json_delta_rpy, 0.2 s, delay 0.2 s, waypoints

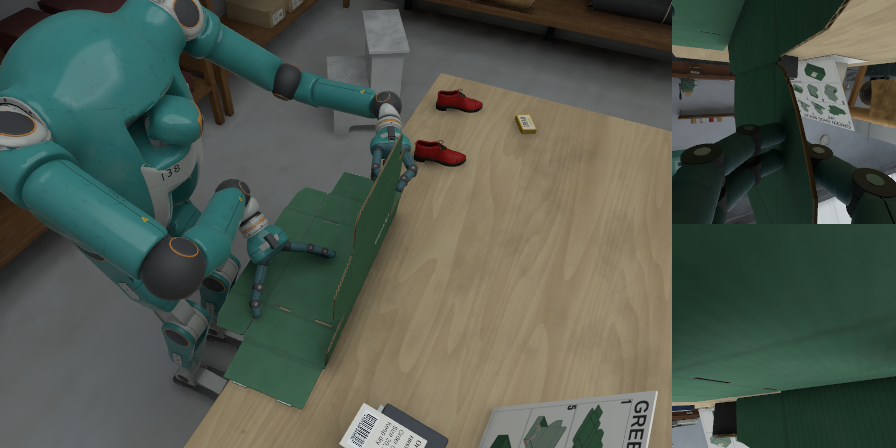R 436 -102 806, 69 -29 -66, 42 91 4, 126, tips 0 -102 125, 12 102 129, -12 103 128. L 575 115 949, 34 -93 -14, 94 34 2, 0, tips 0 10 145, 12 -6 146, -12 -6 146. Base. Camera 721 -621 1674, -23 62 -75, 94 34 -1

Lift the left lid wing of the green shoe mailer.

{"right": {"position": {"x": 1.7, "y": -3.1, "z": -16.7}, "rotation": {"roll": 0.7, "pitch": 11.2, "yaw": -1.0}, "thumb": {"thumb_x": 0.0, "thumb_y": 1.3, "thumb_z": 1.1}, "index": {"index_x": 0.0, "index_y": -7.2, "index_z": 5.4}, "middle": {"middle_x": 0.0, "middle_y": -0.3, "middle_z": -0.3}}, "left": {"position": {"x": -1.0, "y": 52.5, "z": 0.8}, "rotation": {"roll": -1.6, "pitch": 7.4, "yaw": 0.8}, "grip": 0.02, "thumb": {"thumb_x": 0.0, "thumb_y": 2.6, "thumb_z": -0.2}, "index": {"index_x": 0.0, "index_y": -2.4, "index_z": -0.4}, "middle": {"middle_x": 0.0, "middle_y": -2.6, "middle_z": -0.5}}, "base": {"forward": 0.5, "left": -0.3, "turn_left": 0.0}}
